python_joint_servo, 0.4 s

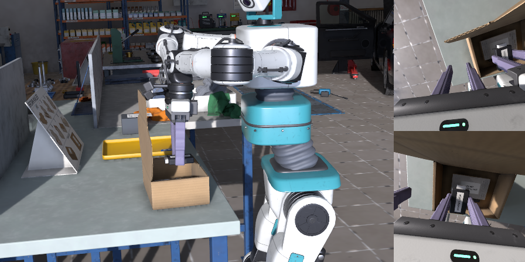R joints 99 -2 -103 97 97 -76 87, 341 81 925, 1 0 -100, 18 -98 0, 47. L joints 102 62 -100 135 91 -85 73, 333 225 962, 6 0 -100, 0 -100 0, 40. Torso joints 385. Base. Camera 306 1618 1355, -1 -97 -22, -100 2 -4
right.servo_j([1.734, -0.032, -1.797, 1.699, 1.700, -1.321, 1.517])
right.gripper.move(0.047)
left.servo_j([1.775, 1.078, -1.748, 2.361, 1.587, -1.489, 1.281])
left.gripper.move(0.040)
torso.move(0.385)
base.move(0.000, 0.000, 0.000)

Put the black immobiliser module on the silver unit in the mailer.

right.servo_j([1.665, -0.050, -1.866, 1.642, 1.640, -1.263, 1.488])
right.gripper.move(0.037)
left.servo_j([1.776, 1.079, -1.747, 2.362, 1.589, -1.490, 1.281])
